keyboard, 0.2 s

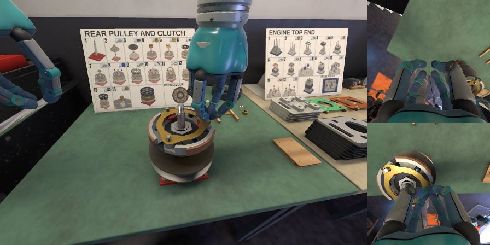R 45 126 192, 0 100 0, 78 0 -62, 0, tips 0 -6 121, 8 0 122, 0 8 122, -8 0 121. L -226 84 175, 1 100 0, -3 0 100, 18, tips 0 15 123, 15 0 123, 0 -16 124, -15 0 123. Base. Head -9 38. Camera 272, 0 62 79, 100 0 0

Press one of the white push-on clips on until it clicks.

R> f1 x1 index -1 0 -2 middle 0 -1 -1 ring 0 0 -2 L> x1
